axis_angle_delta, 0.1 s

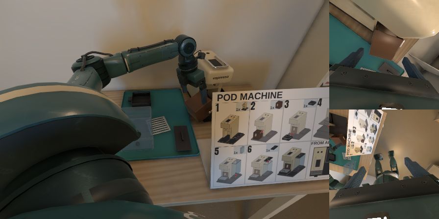R 411 -64 552, 0 0 -100, 0 -100 0, 110. L 509 389 130, 21 -17 -96, -13 -98 15, 110. Base. Head 50 41. Camera 83 65 507, 48 58 -66, 77 -64 0

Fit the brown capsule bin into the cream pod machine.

left position: 0.1 0.2 -0.4; rotation: 0.11 -0.25 -0.96 4.2
base: 0.0 0.0 0.0
